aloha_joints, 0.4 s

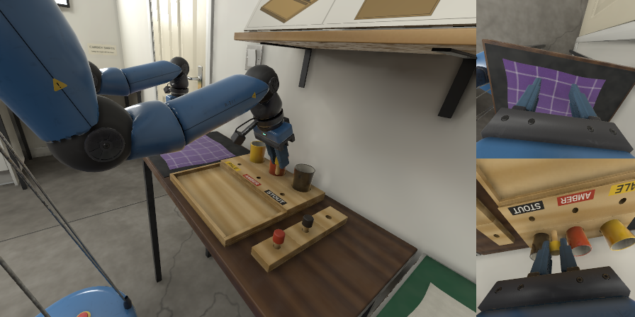R joints -9 15 91 -4 -79 8, 624 -149 103, 45 0 -89, 0 100 0, 20. L joints 14 20 82 0 -102 -104, 540 333 66, 0 0 -100, 100 0 0, 56. Torso joints 727. Base. Camera 196 -521 359, 55 72 -43, 81 -58 8
[0.249, 0.344, 1.429, -0.002, -1.777, -1.819, 0.60, -0.151, 0.270, 1.580, -0.070, -1.387, 0.148, 0.21, 0.727, 0.000, 0.000, 0.000]

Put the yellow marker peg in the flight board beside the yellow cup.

[0.249, 0.344, 1.429, -0.002, -1.777, -1.819, 0.60, -0.360, 0.307, 1.532, -0.159, -1.398, 0.352, 0.11, 0.727, 0.000, 0.000, 0.000]
